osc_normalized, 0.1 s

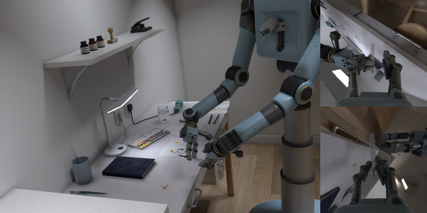R 562 -47 98, 49 74 -45, -19 60 78, 12. L 520 2 98, 7 -78 -62, 53 56 -64, 51. Camera 1112 1073 781, -35 -88 -33, -90 41 -15

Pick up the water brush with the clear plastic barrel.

[0.000, 0.000, 0.000, 0.000, 0.000, 0.000, 1.00, -0.004, -0.022, -0.019, 0.000, 0.000, 0.000, 0.15]
